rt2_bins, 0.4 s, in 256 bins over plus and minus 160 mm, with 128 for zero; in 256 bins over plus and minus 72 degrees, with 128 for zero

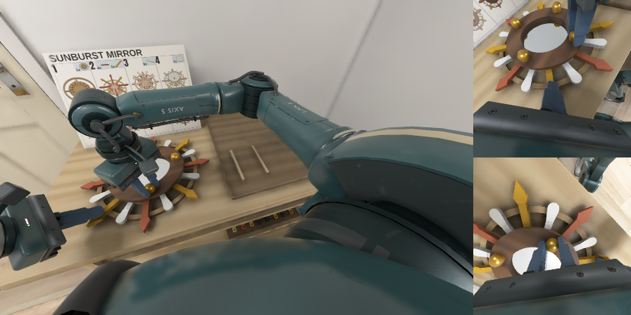R 406 -9 848, 0 0 -100, -53 85 0, 24. L 422 113 836, 31 -65 -70, -94 -13 -30, 0. Base. Head -37 46. Camera 93 -49 1187, 56 -42 -72, -61 -80 0

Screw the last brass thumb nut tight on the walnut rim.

0 128 128 128 128 128 62 223 128 128 128 128 128 128 254 128 128 128 128 128
